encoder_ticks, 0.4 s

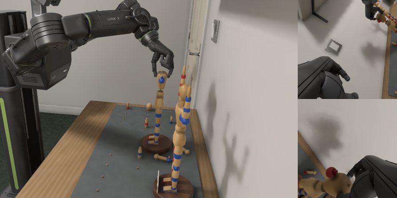R joints 124 37 -110 83 77 -78 35, 626 -242 298, 2 -37 -93, 100 5 1, 19, tips 11 17 105, 12 59 105, 6 38 52, -8 35 47, -18 35 43. L joints 116 56 -82 109 83 -63 17, 542 167 371, 42 1 -91, -72 61 -33, 17, tips 13 -19 104, 12 -60 105, 6 -37 62, -8 -33 55, -18 -33 50. Torso joints 586. Base. Camera 671 -1070 538, -10 92 -38, 99 13 6
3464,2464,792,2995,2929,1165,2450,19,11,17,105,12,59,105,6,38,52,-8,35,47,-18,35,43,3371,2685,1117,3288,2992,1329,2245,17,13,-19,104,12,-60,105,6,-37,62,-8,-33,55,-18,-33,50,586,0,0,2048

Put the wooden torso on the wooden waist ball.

3483,2464,754,3004,2951,1192,2455,4,13,36,100,15,41,100,6,37,53,-8,34,48,-18,34,43,3372,2685,1118,3288,2992,1328,2245,17,13,-20,104,12,-60,105,6,-37,62,-8,-33,55,-18,-33,49,586,0,0,2048
